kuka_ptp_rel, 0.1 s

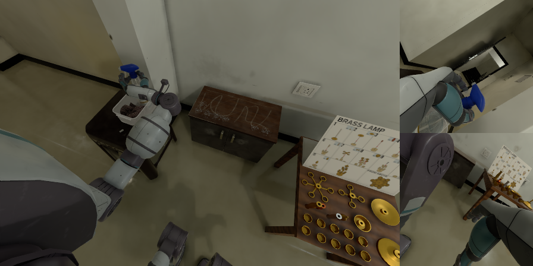R joints -32 17 3 116 -9 -12 26, 107 -302 341, 1 0 -100, 100 0 1, 119, tips 21 -14 152, 30 130 154, 6 130 155. L joints 37 20 3 103 107 92 -13, 612 623 743, 59 81 5, 81 -59 -2, 39, tips 22 -29 154, 30 -101 155, 5 -76 155. Torso joints 279. Base. Head 30 58. Camera 238 34 1213, 46 26 -85, 50 -87 0

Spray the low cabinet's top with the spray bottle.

L: GRIP(53.6)
L: SET_thumb({thumb_x 0.0, thumb_y 3.7, thumb_z 0.0})
L: SET_index({index_x 0.0, index_y -3.5, index_z 0.0})
L: SET_middle({middle_x 0.0, middle_y -7.5, middle_z -0.4})
